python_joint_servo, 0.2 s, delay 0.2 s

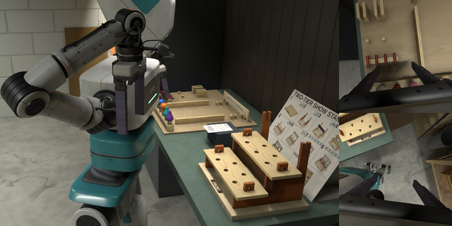R joints 27 119 29 122 150 -115 47, 180 -320 371, 0 0 -100, 0 -100 0, 128. L joints 100 134 -89 67 88 -85 -38, -5 789 67, 18 10 -98, 50 -87 0, 115. Torso joints 390. Base. Camera 498 -1252 786, -21 90 -37, 97 23 2
right.servo_j([0.471, 2.082, 0.509, 2.126, 2.610, -2.013, 0.824])
right.gripper.move(0.128)
left.servo_j([1.740, 2.341, -1.561, 1.168, 1.540, -1.478, -0.657])
left.gripper.move(0.115)
torso.move(0.390)
base.move(0.000, 0.000, 0.000)

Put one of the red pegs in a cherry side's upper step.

left.servo_j([1.739, 2.340, -1.559, 1.169, 1.541, -1.480, -0.658])
left.gripper.move(0.039)
